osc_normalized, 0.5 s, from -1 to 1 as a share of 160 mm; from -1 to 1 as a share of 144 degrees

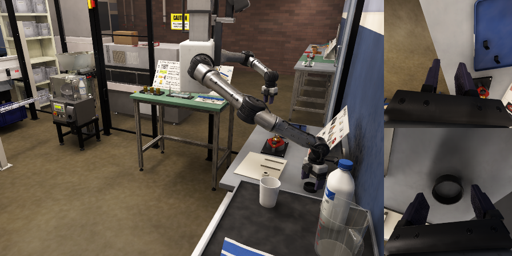R 606 -497 43, 0 0 -100, 49 -87 0, 78. L 441 259 178, 0 -1 -100, 82 -58 1, 30. Camera 276 -1651 746, -17 91 -39, 98 19 1

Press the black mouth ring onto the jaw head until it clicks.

[-0.004, 0.002, -0.140, 0.000, 0.000, 0.000, -0.66, 0.000, 0.000, 0.000, 0.000, 0.000, 0.000, 0.36]
